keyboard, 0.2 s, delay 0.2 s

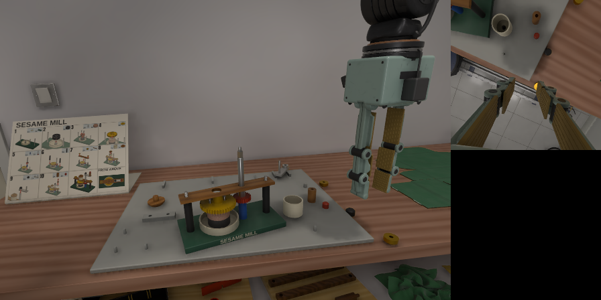R 287 230 458, -2 100 -1, 93 2 37, 50. Base. Camera 372, -2 30 95, 100 6 0

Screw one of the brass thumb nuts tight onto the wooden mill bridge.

> d16 f26 s3 q7 x1
